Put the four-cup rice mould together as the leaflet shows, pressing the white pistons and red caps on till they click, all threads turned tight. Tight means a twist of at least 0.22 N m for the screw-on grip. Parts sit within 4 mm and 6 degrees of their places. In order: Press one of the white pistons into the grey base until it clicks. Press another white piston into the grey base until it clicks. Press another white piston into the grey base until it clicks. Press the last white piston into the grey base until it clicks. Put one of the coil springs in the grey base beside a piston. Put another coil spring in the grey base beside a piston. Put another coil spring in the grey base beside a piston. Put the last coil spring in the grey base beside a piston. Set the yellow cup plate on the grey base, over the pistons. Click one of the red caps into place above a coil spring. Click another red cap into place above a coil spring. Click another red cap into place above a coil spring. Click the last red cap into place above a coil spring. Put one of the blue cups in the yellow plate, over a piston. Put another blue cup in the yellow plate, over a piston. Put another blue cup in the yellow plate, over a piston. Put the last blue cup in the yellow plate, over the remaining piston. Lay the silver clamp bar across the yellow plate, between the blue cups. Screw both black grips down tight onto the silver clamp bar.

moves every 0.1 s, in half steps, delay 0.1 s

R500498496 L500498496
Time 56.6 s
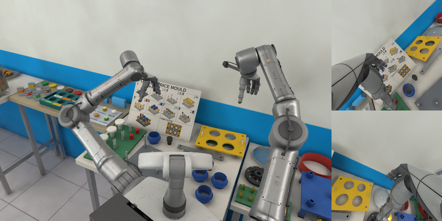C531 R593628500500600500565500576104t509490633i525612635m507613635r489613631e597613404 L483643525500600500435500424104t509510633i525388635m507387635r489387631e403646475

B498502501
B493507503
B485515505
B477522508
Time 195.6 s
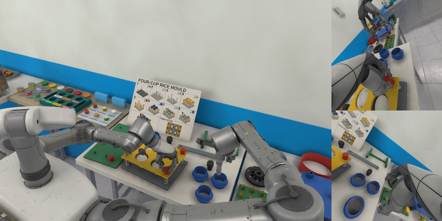C531 R560674435500600500552500585077t511505634i526597636m507598635r489543571e566607329 L505694449501600500400501493011t516464633i527436635m505438635r489454561e404673484

L499528502t508450469i494527487m500527484
L497528501t508449469
Lt508449469
Lt508450469
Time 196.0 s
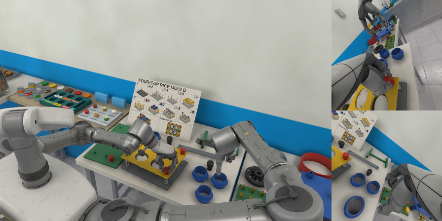C531 R560674435500600500552500585077t511505634i526597636m507598635r489543571e566607329 L505694449502600501400502493010t516464633i527437635m505438634r489454561e403673484

Lt508450469
L499520502t508450469
L499508502t508450469
L499498502t508450469
L499492502t508450469
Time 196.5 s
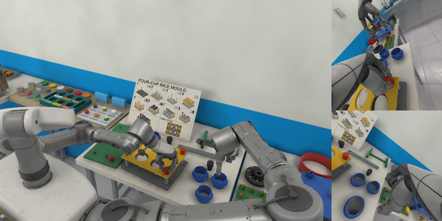C531 R560674435500600500552500585077t511505634i526597636m507598635r489543571e566607330 L505694449501600500400501494010t516464633i527437635m505438635r489454561e404673484

L499490502t508449469i494527487
Lt508449469
Lt508449468
Lt508450468
Lt508450468m500527483
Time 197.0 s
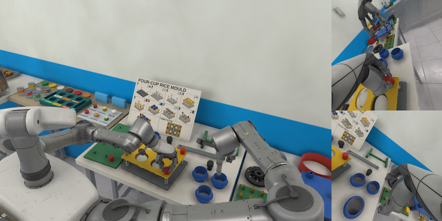C531 R560674435500600500552500585077t511505634i526597636m507598635r489543571e566607329 L505694449500600500400500493011t516464633i527436635m505438635r489454561e404673484

L499492502t503471488i497515494m501514492
L499496502t500499500i500501500m500501500
L499498502500498500500t500501500i500499500m499500500
Lm499499500
L497490501499498502500
L497472501
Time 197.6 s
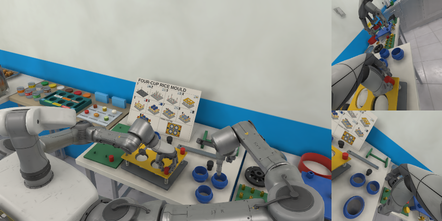C531 R560674435500600500552500585077t511505634i526597636m507598635r489543571e566607329 L505694449500600500400500492015t516467634i528434636m504437636r489454561e404672484

L485456508t500501499i499497500m500496500
L463450517t499504499i499493499m501492500r500501504
L436458531500502500500t499508500i499489500m502489500r500501506
L417468542500504500500t499508501i499491500m502490500r500501506
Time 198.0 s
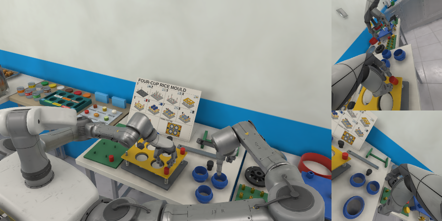C531 R560674435500600500552500585077t511505634i526597636m507598635r489543571e566607329 L502687451500600500400500492020t516468633i527431635m504433635r489454561e402668487

L405480549500504500500r500501506
L402488550500504500500m501497500r500501505
L402496550499504502500
L404500551499504502500
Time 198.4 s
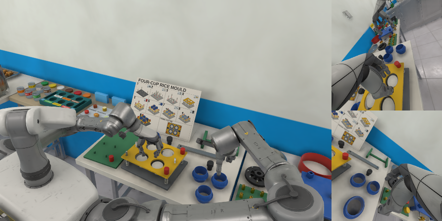C531 R560674435500600500552500585077t511505634i526597636m507598635r489543571e566607329 L481682462501600500400501495037t514476634i526423635m506423635r489456570e376665492

L403506552499504502500
L401512552499504502500
L402518550500504500500
L405524549
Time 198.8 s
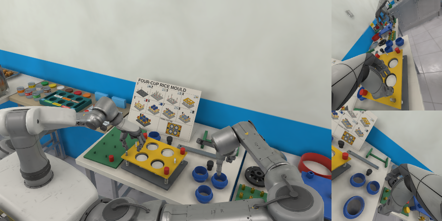C531 R560674435500600500552500585077t511505634i526597636m507598635r489543571e566607329 L463683472500600500400500498037t514476634i526423635m507423635r489456571e357664491

L410534547499502502500
L414544544499504502500
L426556537
L444564528502504501500
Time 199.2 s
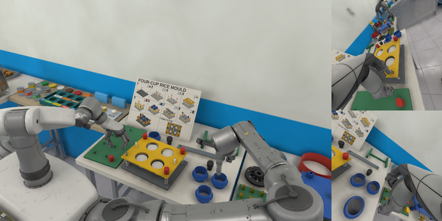C531 R560674435500600500552500585077t511505634i526597636m507598635r489543571e566607329 L442692483501600500400501501037t514476634i526423635m507423635r489456571e329662481

L464558518
L485540508
L496520500
L499506497
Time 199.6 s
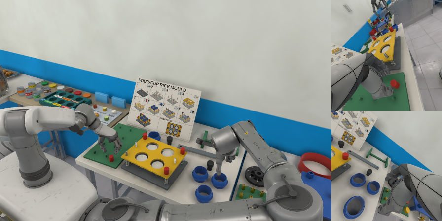C531 R560674435500600500552500585077t511505634i526597636m507598635r489543571e566607329 L435702486501600500400501502037t514476634i526423635m507423635r489456571e324665477

hold
hold
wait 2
L501500498
hold
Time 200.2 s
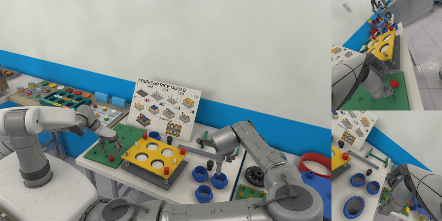C531 R560674435500600500552500585077t511505634i526597636m507598635r489543571e566607329 L435703486500600500400500502037t514476634i526423635m507423635r489456571e324665477

hold
L499498497
hold
L499500497
L499514497
L499528497t500498500i500502500m500502500
L498530499t501495500i500505500m500505500
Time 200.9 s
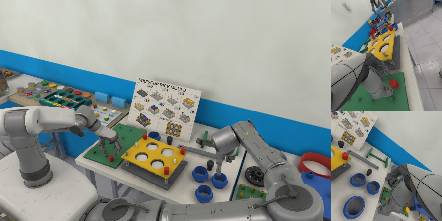C531 R560674435500600500552500585077t511505634i526597636m507598635r489543571e566607329 L436704486500600500400500502037t514476634i526423635m507423635r489456571e324666477

L498526499500500500500t501495500m500505500
L498520499t501496500i500505500m500505500
L498512499t501496500i500505500m500505500
L499504497500502500500i500505500m500505500
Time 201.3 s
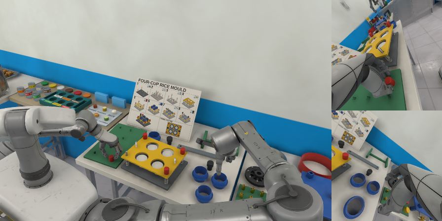C531 R560674435500600500552500585077t511505634i526597636m507598635r489543571e566607329 L436711486500600500400500502026t515471634i526428635m507429636r489456571e324670475

Lt501497500i500505500m500505500
L500498500500502500500t501497500i500505500m500505500
L500498500500502500500t501496500i500505500m500506500
L498498499500502500500t500499500i500501500m500501500
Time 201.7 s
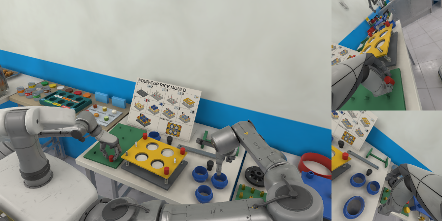C531 R560674435500600500552500585077t511505634i526597636m507598635r489543571e566607329 L436711486500600500400500504018t515468634i526434636m507434636r489456571e324670476

L499496497500502500500t501487496i499505498m500505497r500500499
L499480497t503475491i498511496m499510494r500500497e504498504
L501460498500502500500t504468487i497515494m499515492
L509438495t503470488i497516494r500500497
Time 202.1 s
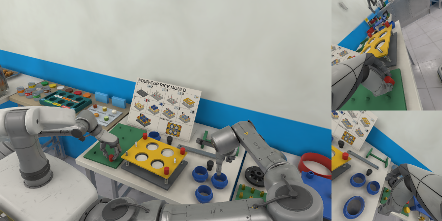C531 R560674435500600500552500585077t511505634i526597636m507598635r489543571e566607329 L436708486500600500400500505014t516465633i526435635m506435635r489456569e325668477

L521422490500504500500t503471489i497517494m500515493r500500497
L540418482500506500500t503471489r500500497
L557424475t503471489r500500497
L568438471500504500500t503471488r500499497
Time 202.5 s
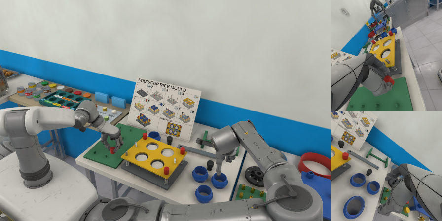C531 R560674435500600500552500585077t511505634i526597636m507598635r489543571e566607329 L440695484500600500400500507013t516465634i527435636m507435635r489456566e330663482

L570454470500506500500t503471488r500499497
L557478475t503471488i496517493r500499497
L538498481t503471488
L518506491499500497500t503471488r500499498
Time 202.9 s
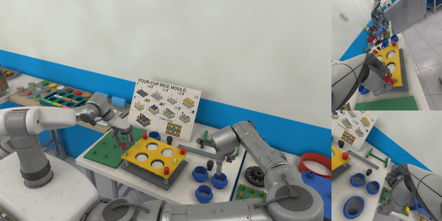C531 R560674435500600500552500585077t511505634i526597636m507598635r489543571e566607329 L455685479499600500401499511013t516465634i527435636m507435635r489455562e346661489

L504504497t503471488
Lt503471488
L496500498t503471488r500499500
Lt503471488
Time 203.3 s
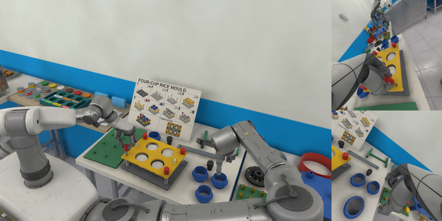C531 R560674435500600500552500585077t511505634i526597636m507598635r489543571e566607329 L457686478500600500401500511013t516465634i527435635m507435635r489454560e349663489

Lt503471488
Lt503471488
L496504498t503471488
L496508498t503471488
L496510498t503471488
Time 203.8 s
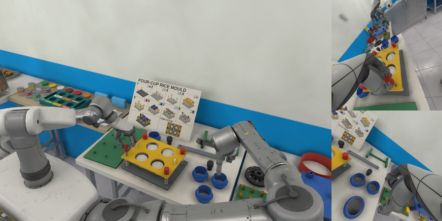C531 R560674435500600500552500585077t511505634i526597636m507598635r489543571e566607329 L457687477500600500401500511013t516465634i527435635m507435635r489453560e348664489

L499510497t503471488
L499510497t503471488
L498508499t503471488
L498504499t503471488
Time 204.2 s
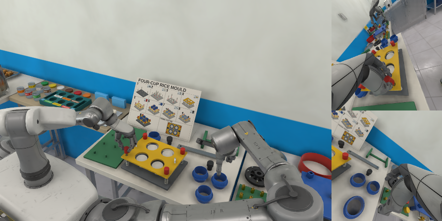C531 R560674435500600500552500585077t511505634i526597636m507598635r489543571e566607329 L457690477500600500401500511013t516465634i527435635m507435635r489453560e348665488

Lt503471488
Lt503471488
Lt503471488
L498502499t504466484i495520491m499518491
L498512499t507453472i494527486m498525485
L498524499t507451471i494528486m498526485
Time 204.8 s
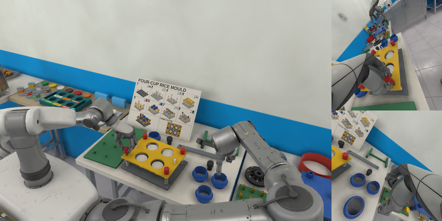C531 R560674435500600500552500585077t511505634i526597636m507598635r489543571e566607329 L457691477500600500401500511013t516464633i527435635m507435635r489453560e348666488

L496528498t507451470
L499528497t506456475i495527487m499524486
L499526497t505460479i496524489m499522488
L498530499t506455474i496525489m500524487
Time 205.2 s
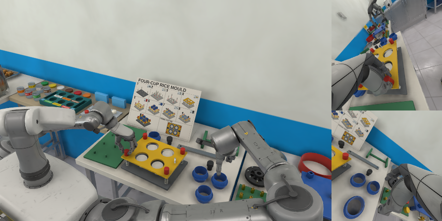C531 R560674435500600500552500585077t511505634i526597636m507598635r489543571e566607329 L457694477501600500401501510012t516464633i526436635m506436635r489453560e347668487

Lt507451469i494526487m499526485
Lt508450469m499525486
L498528499498500504500t508450469
Lt507451470
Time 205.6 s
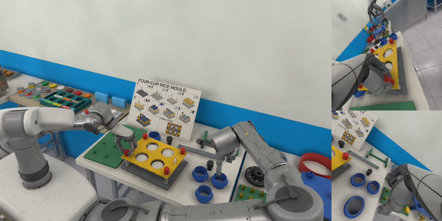C531 R560674435500600500552500585077t511505634i526597636m507598635r489543571e566607330 L457695478502600501401502511011t516464633i528438634m506437634r489453560e347669487

L499524497t507451470i493524488
L499512497t507451470
L499502497t507451470
L499496497t507451470
